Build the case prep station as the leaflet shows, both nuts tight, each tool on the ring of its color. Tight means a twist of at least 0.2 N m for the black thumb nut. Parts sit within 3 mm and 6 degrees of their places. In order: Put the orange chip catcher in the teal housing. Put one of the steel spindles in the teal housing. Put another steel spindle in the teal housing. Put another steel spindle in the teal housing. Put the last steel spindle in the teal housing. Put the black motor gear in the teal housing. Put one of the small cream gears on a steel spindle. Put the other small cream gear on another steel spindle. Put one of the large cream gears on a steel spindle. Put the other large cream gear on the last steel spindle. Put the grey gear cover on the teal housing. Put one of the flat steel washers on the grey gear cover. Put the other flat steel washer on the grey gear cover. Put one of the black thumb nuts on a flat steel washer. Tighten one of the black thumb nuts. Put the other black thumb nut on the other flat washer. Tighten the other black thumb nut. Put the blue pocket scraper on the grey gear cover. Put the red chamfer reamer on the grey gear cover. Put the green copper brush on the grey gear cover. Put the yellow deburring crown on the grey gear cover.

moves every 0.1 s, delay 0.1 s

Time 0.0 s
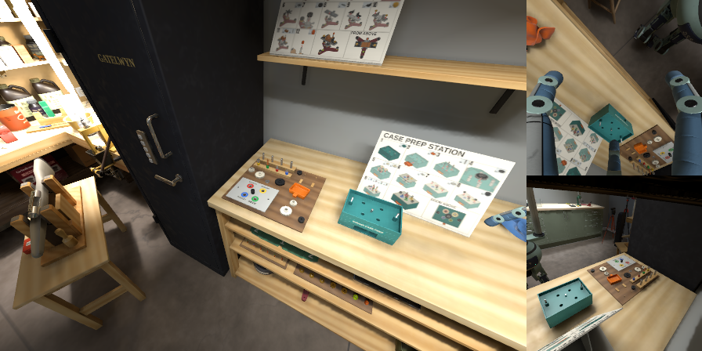C540 R626589299500600500402500519142t500418647i571541647m429541647e561515242

hold
R500501500
Re501494501
R500501500e502487501
Re503482502
R500502501e503482502
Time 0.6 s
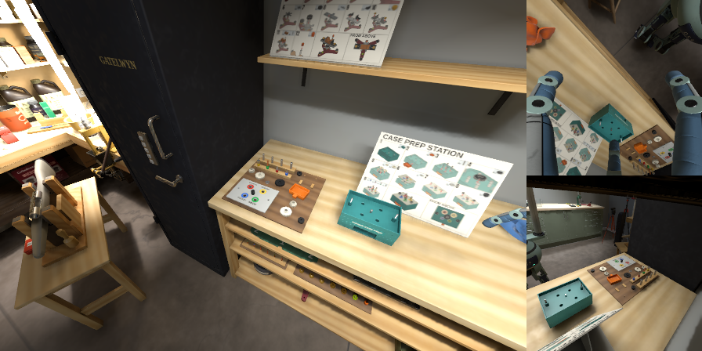C540 R626592299500600500402500519142t500418647i571541647m429541647e562514243

R500500500e503484502
Re502488501
hold
hold
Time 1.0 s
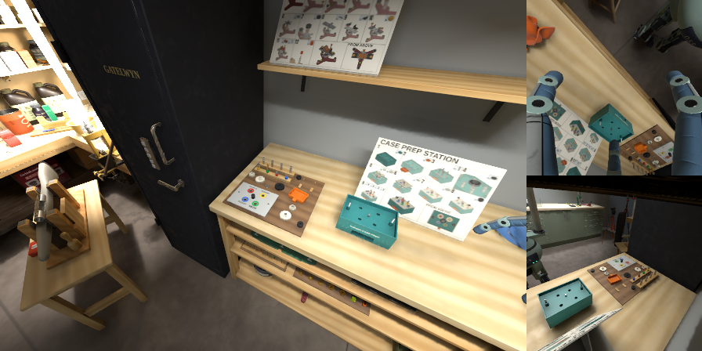C540 R626598300500600500402500519142t500418647i571541647m429541647e563514243

hold
hold
hold
hold
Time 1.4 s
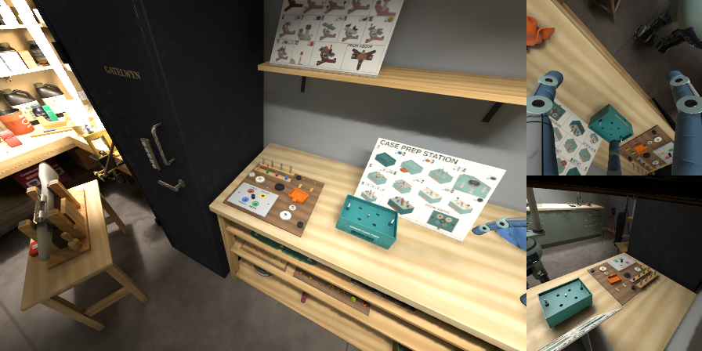C540 R626598300500600500402500519142t500418647i571541647m429541647e563515244

B501501500
B502503499
B503506497
B505510496
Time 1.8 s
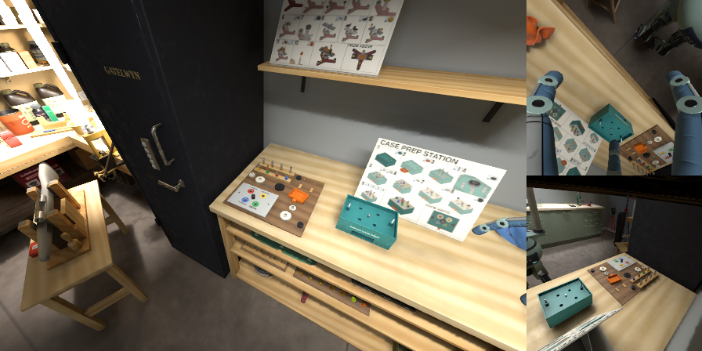C540 R626598300500600500402500519142t500418647i571541647m429541647e563515244

B506513495
B508516495
B510518494
B511521492
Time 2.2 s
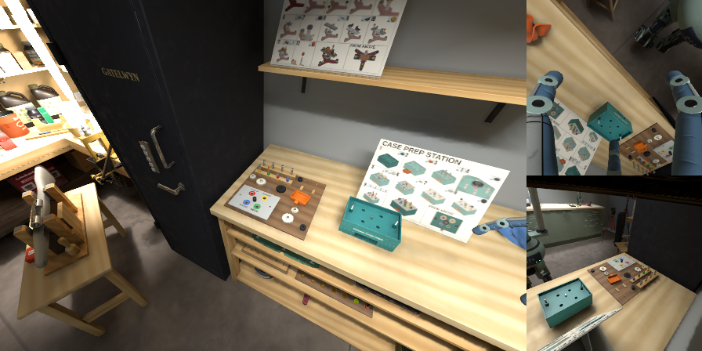C540 R626598300500600500402500519142t500418647i571541647m429541647e562515244

B512523491
B513525490
B515528490
B516530489
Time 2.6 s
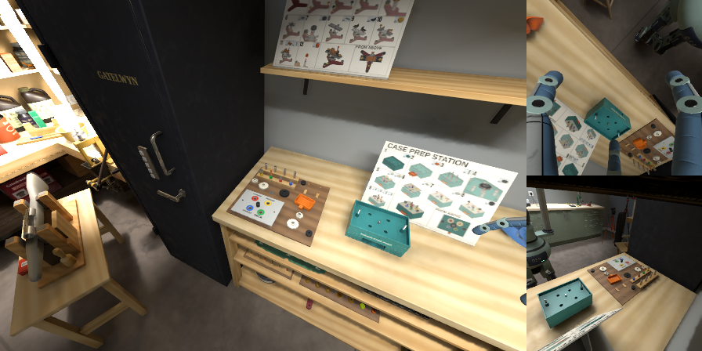C540 R626598300500600500402500519142t500418647i571541647m429541647e563515244

B517532488
B518534487
B519535487
B520537486
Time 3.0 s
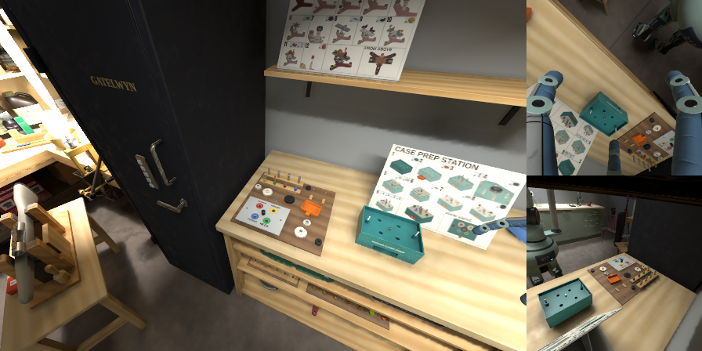C540 R626598300500600500402500519142t500418647i571541647m429541647e563515243

B520537486
B520538486
B520539486
B521539485
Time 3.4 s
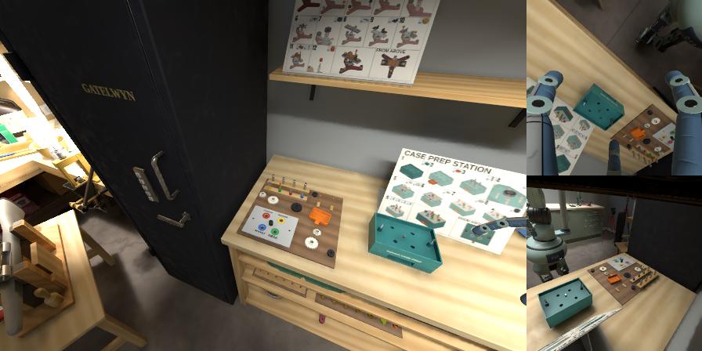C540 R626598299500600500402500519142t500418647i571541647m429541647e561515245

B521539485
B521539485
B521539486
B520538486
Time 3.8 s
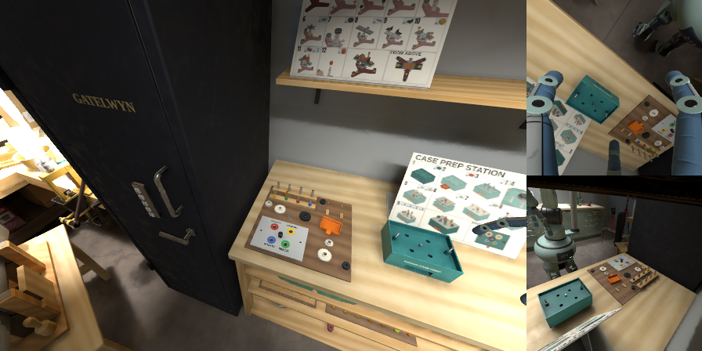C540 R626598299500600500402500519142t500418647i571541647m429541647e563515243

B520538486
B519537486
B519535487
B518533487
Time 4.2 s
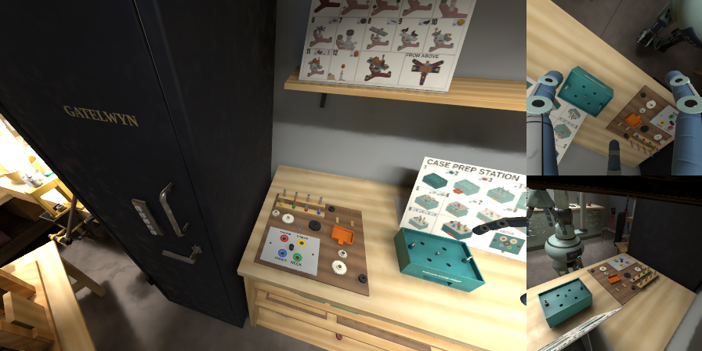C540 R626598299500600500402500519142t500418647i571541647m429541647e563515243

B517532488
B516530489
B515528490
B513526490
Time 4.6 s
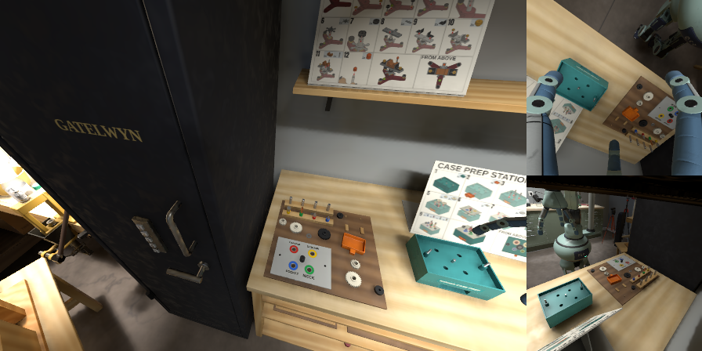C540 R626598299500600500402500519142t500418647i571541647m429541647e563515243

B512524491
B511521492
B510518493
B508516494
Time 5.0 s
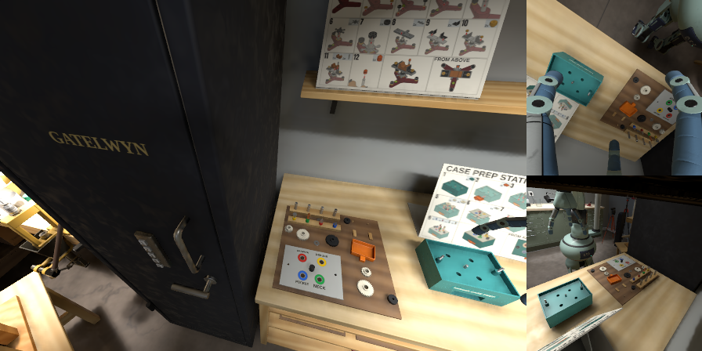C540 R626598299500600500402500519142t500418647i571541647m429541647e563514243

B507513495
B505510496
B503507498
B502503499
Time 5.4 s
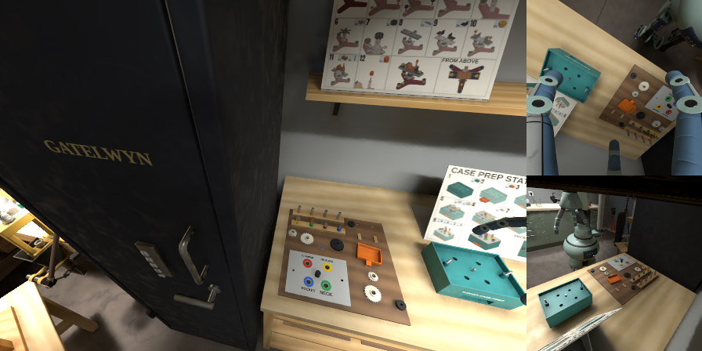C540 R626598299500600500402500519142t500418647i571541647m429541647e563515243

hold
hold
hold
hold
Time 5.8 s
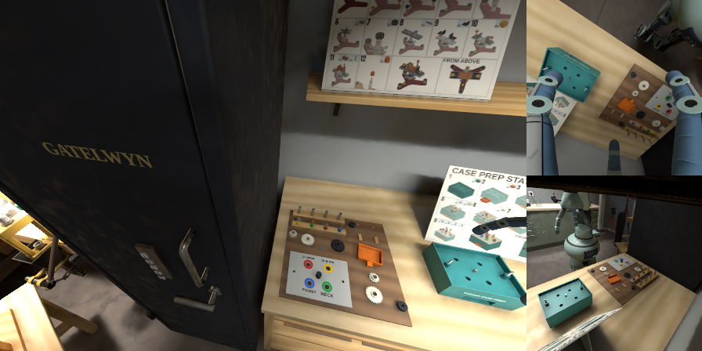C540 R626598299500600500402500519142t500418647i571541647m429541647e563515243

R495507504500506500500t500504500i496498500m504498500
R491515509500513500500t500512500i490494500m510494500
R487522513500519500500i490494500m510494500
R482528517499525500500t500510499i491495499m509495499
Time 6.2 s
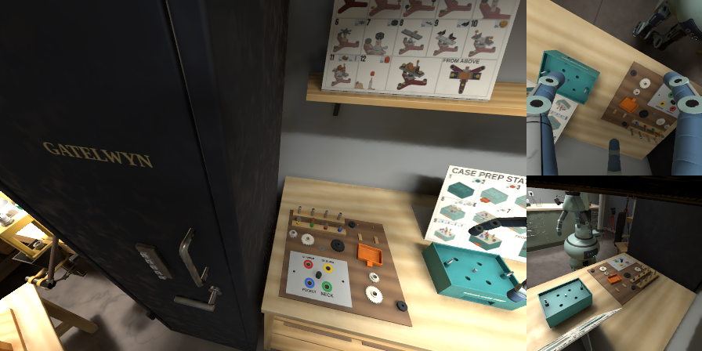C540 R624601301500600500404500529137t500423647i566538647m434538647e563515244

R479534520499530500500t500507500i491495500m509495500
R477537522500532500500t500506500i492496500m508496500
R476539522500534500500t500505500i496498500m504498500
R476538522500534500500t500504500i500500499m500500499
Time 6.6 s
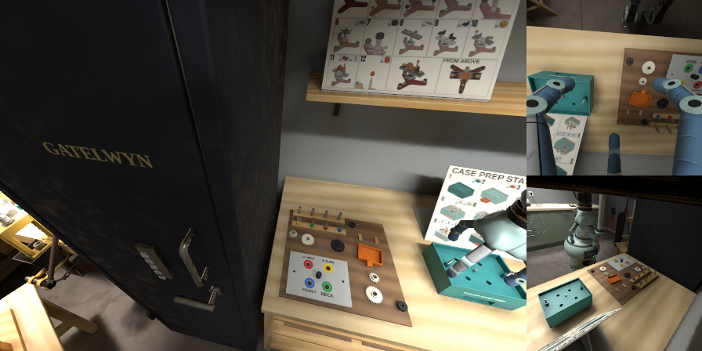C540 R614617311500600499429501570110t500435647i554531647m446531647e566517251

R477537522500534500500t500502501i491495500m509495500
R478535521500534500500t500501500i499499500m501499500
R480534519500535500500t500502500i495497500m505497500
R481532518500535499500i503501500m497501500
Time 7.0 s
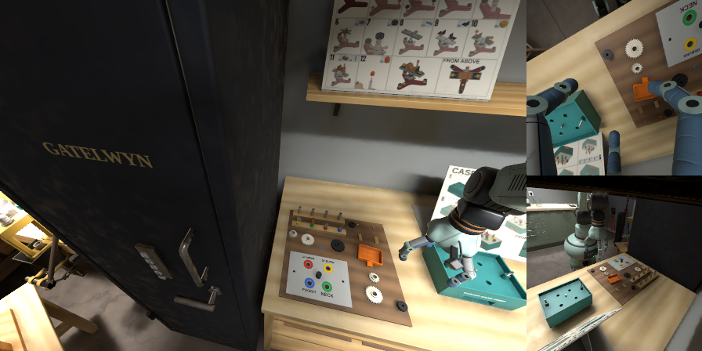C540 R605632319500600498466502594101t500438647i549529647m451529647e568520259

R483530516500534499500i502501500m498501500
R484529515500533500500
R484530515500529500500
R484531515500522500500
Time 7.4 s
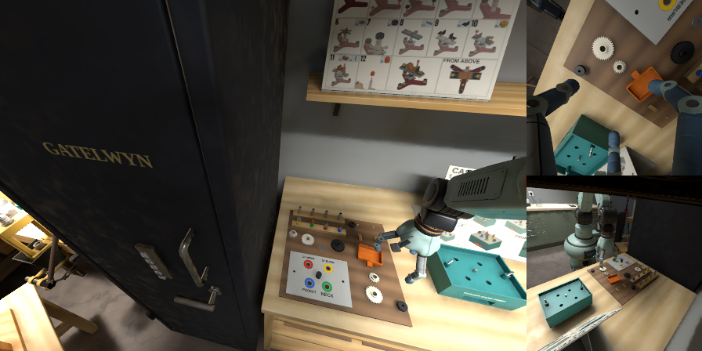C540 R598645326499600497517503599103t500440647i551530647m449529647e570525269

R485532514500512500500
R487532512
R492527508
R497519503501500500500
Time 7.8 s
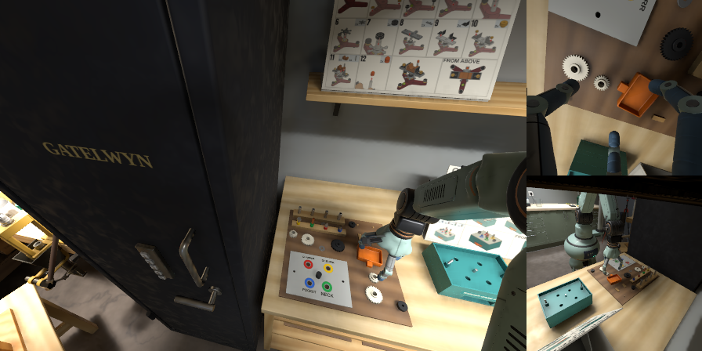C540 R591659332499600496537504593103t500440647i552530647m448530647e570532280

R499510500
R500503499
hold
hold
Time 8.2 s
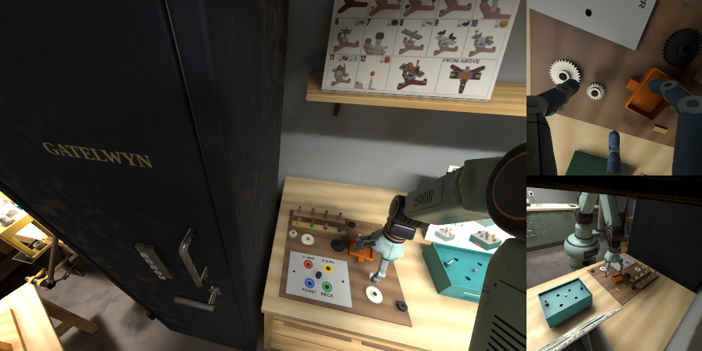C540 R590665333499600497537503593103t500440647i552530647m448530647e571535283

R497499504502500499500t500507500i495497500m505497500
R494498508505500498500t500513500i490494500m510494500
R492497510508499497500i490494500m510494500
R492496511509499496500i490494500m510494500
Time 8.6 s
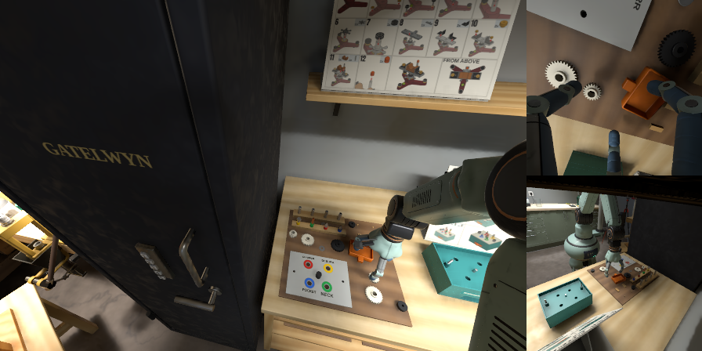C540 R589664334500600501537499593093t500446647i548527647m452527647e570534282

R493497509507499497500t500503500i490494500m510494500
R495498506506499498500t500505500i490494500m510494500
R496499506t500511500i489494500m511494500
R496500506t500512500i489494500m511494500
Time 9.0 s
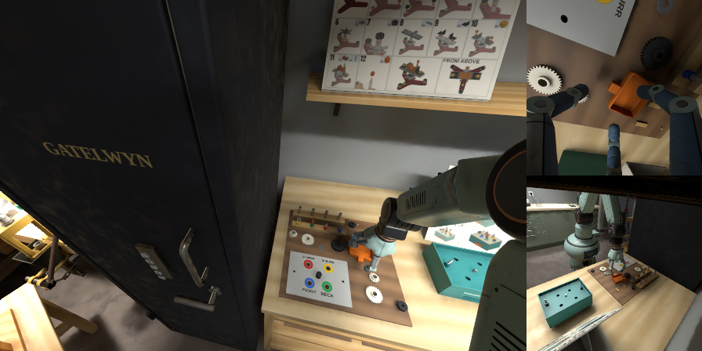C540 R586663338505599512535487593069t500454647i536520647m464520647e567532280

R497505505500500500500t500512500i491495500m509495500
R498509504t500511500i495497500m505497500
R499507502t500506500i497498500m503498500
Rt500502499i498499499m502499499
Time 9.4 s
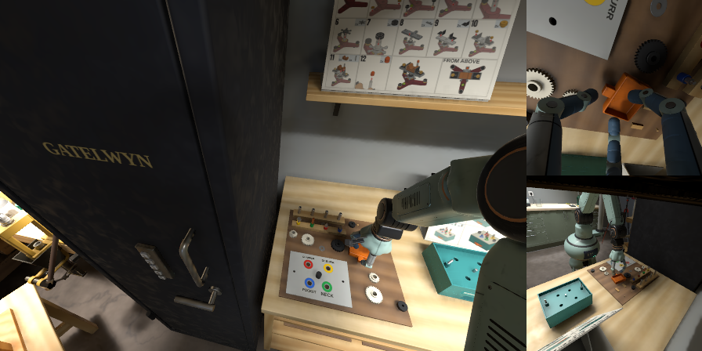C540 R585665341505599513535486593042t500470647i525514647m475514647e567533283

Rt500504498i493496498m507496498
Rt500502500i499500500m501500500
R500501500
R500507500
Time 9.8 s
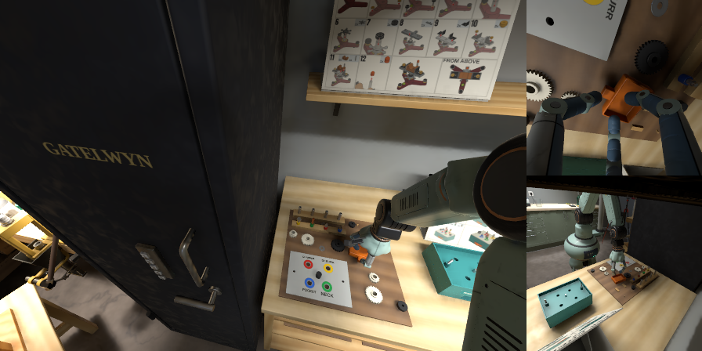C540 R585665341505599513535486593034t500473646i521512646m479512646e567533283

R499513499500501500500
R499515500
R500513500i501500500m499500500
R500508500
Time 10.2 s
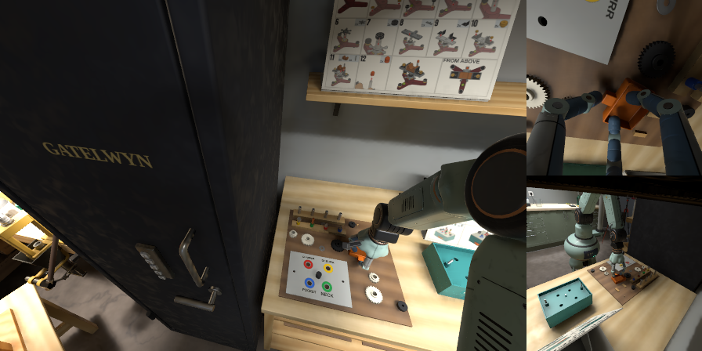C540 R584670341505599513536486592037t500473647i523514647m477513647e568536285

hold
hold
Rt500505500i496497500m504498500
hold
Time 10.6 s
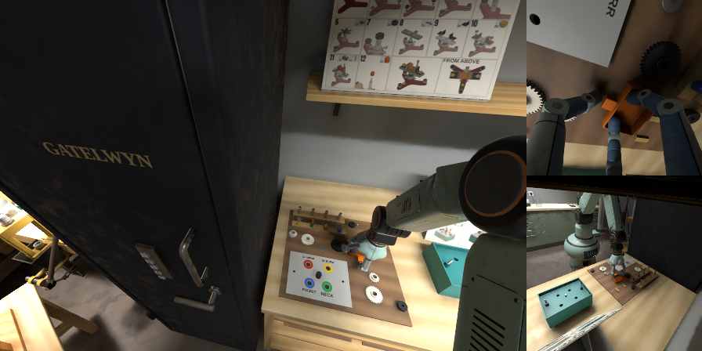C540 R584672341505599513536486592038t500473647i523514647m477513647e568537287

Rt500506500i496498500m504497500
Rt500503500i495498500m505497500
Rt500500499i499500500
Rm505497500
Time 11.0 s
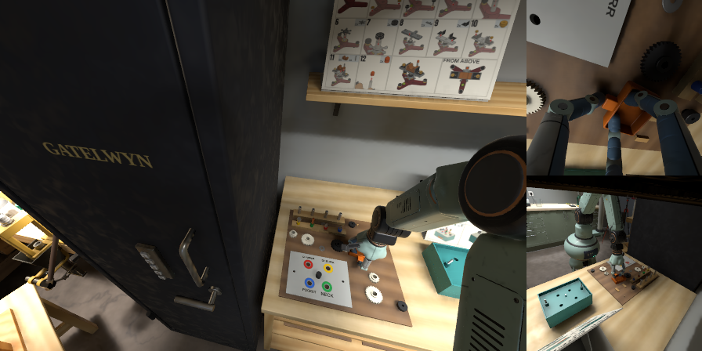C540 R584672341505599513536486592029t500477647i519512647m481512647e568537287

Rt500500499m506496499
Rt500504499i496497498m504497498
Rt500511497i488493495m509494495
Rt500516493i482489490m515490490
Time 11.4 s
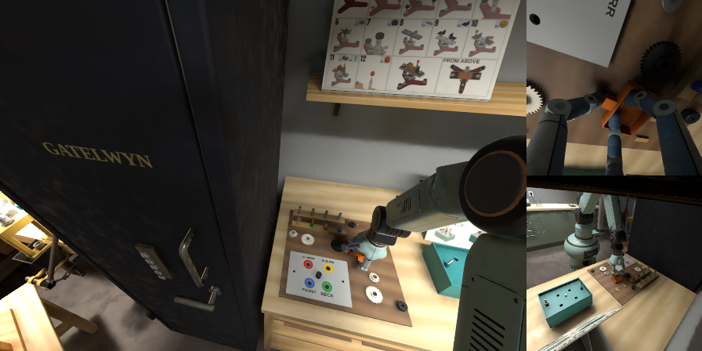C540 R584672341505599513536486592026t500476647i518511646m485510647e568537287

R500499500t500517493i484489491m516489490
R501494499i487489492m515489491
R502488496t500517492i493490495m509489493
R505485487t500516493m506489495
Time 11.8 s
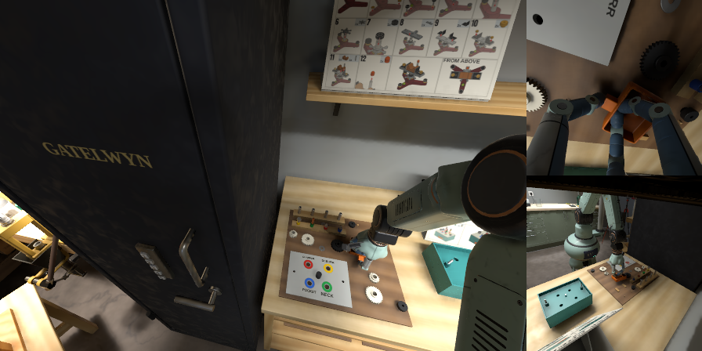C540 R585670340505599513536486592014t500478647i508509642m493509643e568536286

R508486477i495490496
R512488469498499500500i495489496m505488496
R514492463495498501500
R516495457493498502500t500517492i496488495m504487494
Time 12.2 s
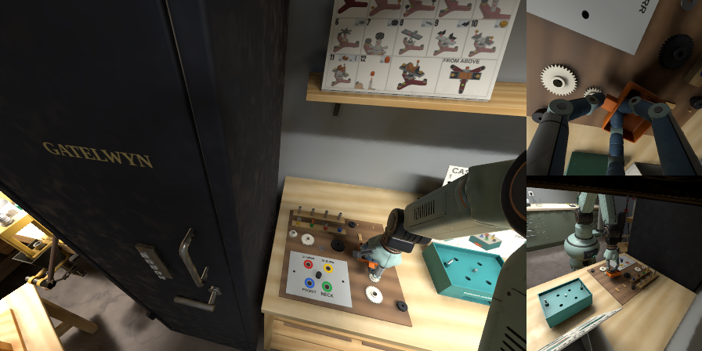C540 R589665329505599511535488593014t500478647i508509643m493509644e569531279

R519496453494498502500
R522497452494498501500
R525498453494498501500i497488496m503487495
R530499457494497502500
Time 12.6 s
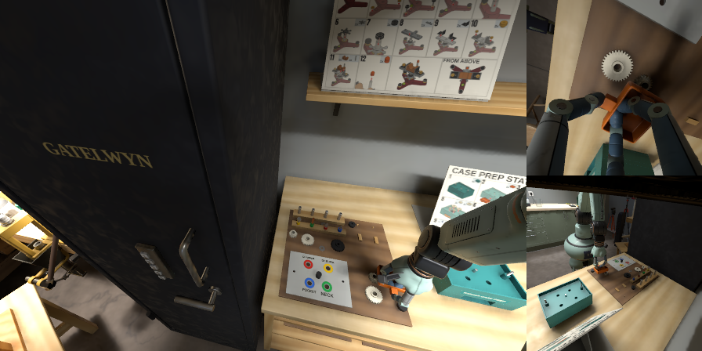C540 R598663309502600503532497595014t500477647i508508643m493508643e572526270

R536499462493497502500
R543498469493498501500i491492494m510491493
R547498476493498501500
R551499483493498501500
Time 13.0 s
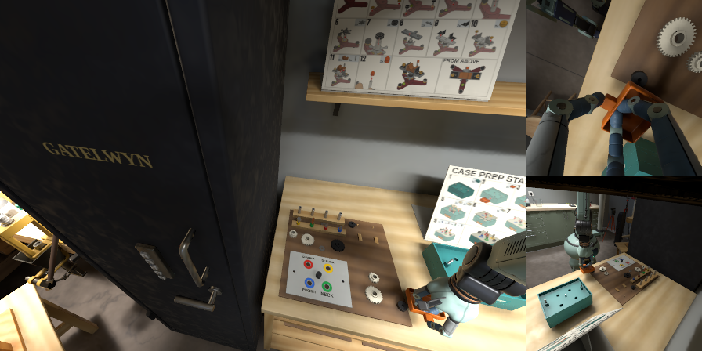C540 R614662294499600494529506596013t500477647i507508643m493508643e580526265

R553499491494498501500
R554499496494497501500
R554500498494497501500
R550502499494498502500
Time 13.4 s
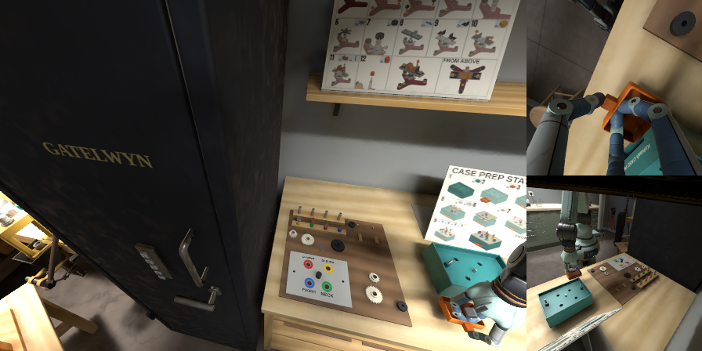C540 R637662290497599485524515596013t500478646i507509643m493509643e592532266

R544505500494498502500
R537509500
R530513500
R519516500
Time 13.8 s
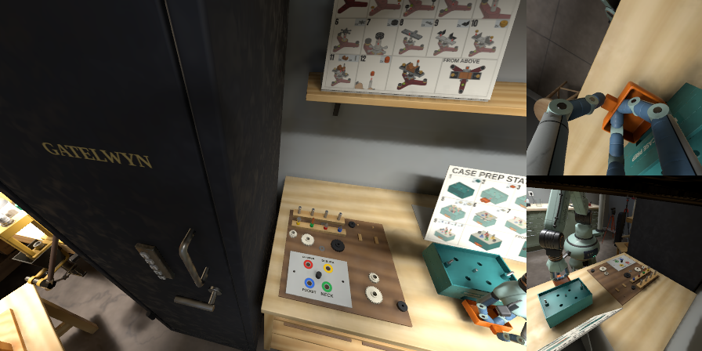C540 R655665290494597479522522595013t500478646i507509643m493509643e604542269

R507516500
R501509500
hold
R500500500
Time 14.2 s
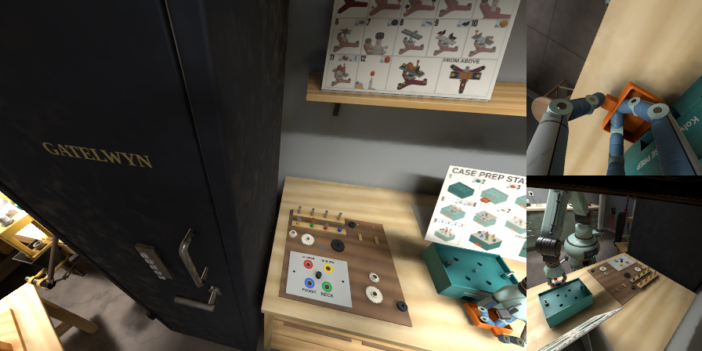C540 R658670290495598479522522595013t500478646i507509643m493509643e609547271

hold
hold
R501500503498500500500
R502500506495501500500
R503501508495501501500
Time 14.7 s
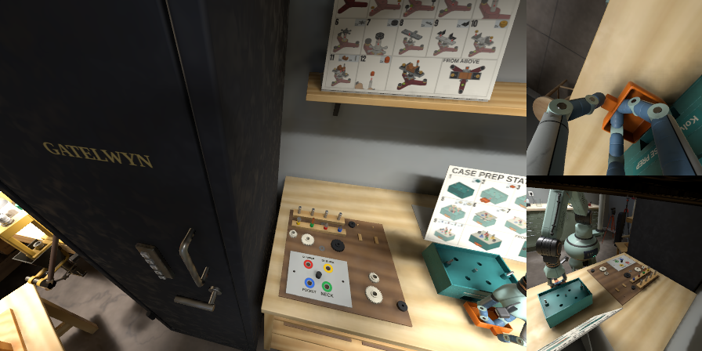C540 R659670291495597475523525594013t500478646i507509643m493509643e609549272

R503501508496501501500
R502500506
R501499505499500500500
R501498503
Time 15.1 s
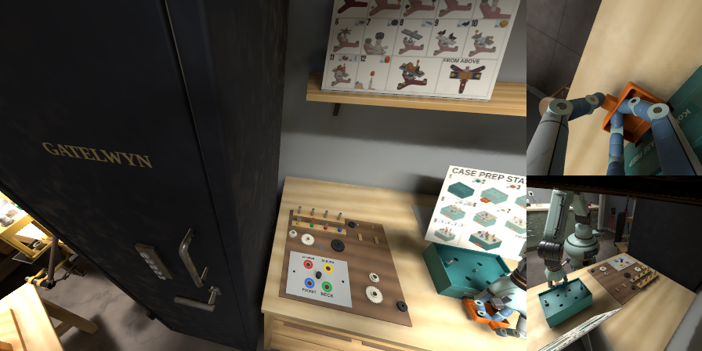C540 R659670293494596472523529593013t500478646i507509643m493509643e610552274

R501497502
R500497502
R500497502
R500499501502500500500
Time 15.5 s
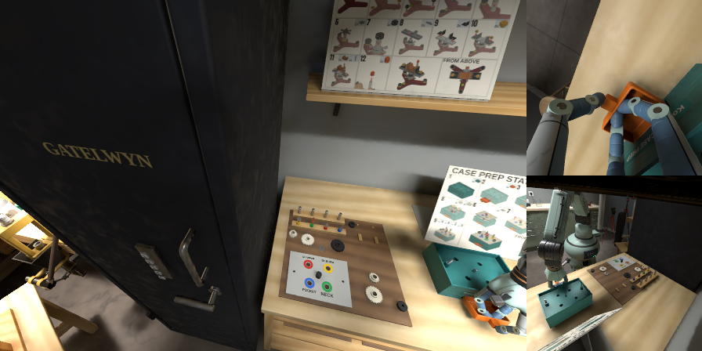C540 R660669294494596472523529593013t500478646i507509643m493509643e610552275

R501501502504500499500t500516493i492490493m509489493
R501502502506500498500
R501503502507500498500
R500502501505500499500
